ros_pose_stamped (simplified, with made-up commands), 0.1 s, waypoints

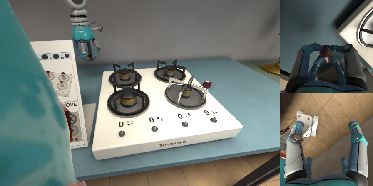R 304 -368 347, 1 1 -100, -49 -87 -1, 126, tips 0 -73 123, 72 0 123, 0 72 123, -72 0 123. L 279 624 134, 0 0 -100, 85 -53 0, 26, tips 0 20 121, 20 0 121, 0 -19 121, -20 0 121. Base. Head 52 38. Camera 129 68 340, 49 62 -61, 78 -62 0
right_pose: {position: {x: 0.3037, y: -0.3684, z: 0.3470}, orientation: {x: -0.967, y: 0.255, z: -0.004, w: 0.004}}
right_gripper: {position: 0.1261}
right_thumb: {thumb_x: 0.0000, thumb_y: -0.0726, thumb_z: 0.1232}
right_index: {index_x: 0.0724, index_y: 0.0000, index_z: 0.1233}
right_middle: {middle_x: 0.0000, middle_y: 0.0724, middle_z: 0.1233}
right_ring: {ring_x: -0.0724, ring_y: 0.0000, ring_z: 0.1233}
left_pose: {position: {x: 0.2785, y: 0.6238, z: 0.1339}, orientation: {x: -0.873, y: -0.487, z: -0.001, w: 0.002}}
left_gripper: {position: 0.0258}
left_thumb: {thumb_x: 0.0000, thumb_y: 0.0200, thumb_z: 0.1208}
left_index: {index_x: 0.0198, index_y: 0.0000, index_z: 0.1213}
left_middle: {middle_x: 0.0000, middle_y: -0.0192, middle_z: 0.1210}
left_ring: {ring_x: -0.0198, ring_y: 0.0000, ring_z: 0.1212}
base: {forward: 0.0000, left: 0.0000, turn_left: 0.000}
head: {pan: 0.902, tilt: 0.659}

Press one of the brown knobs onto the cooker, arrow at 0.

right_pose: {position: {x: 0.3039, y: -0.3681, z: 0.3472}, orientation: {x: -0.967, y: 0.255, z: -0.004, w: 0.004}}
left_pose: {position: {x: 0.3008, y: 0.5552, z: 0.1539}, orientation: {x: -0.951, y: -0.308, z: 0.000, w: -0.002}}
left_gripper: {position: 0.0118}
left_thumb: {thumb_x: 0.0000, thumb_y: -0.0070, thumb_z: 0.1019}
left_index: {index_x: -0.0200, index_y: 0.0000, index_z: 0.0863}
left_middle: {middle_x: 0.0000, middle_y: 0.0200, middle_z: 0.0867}
left_ring: {ring_x: 0.0198, ring_y: 0.0000, ring_z: 0.0876}
base: {forward: -0.0005, left: 0.0000, turn_left: 0.000}
head: {pan: 0.885, tilt: 0.652}
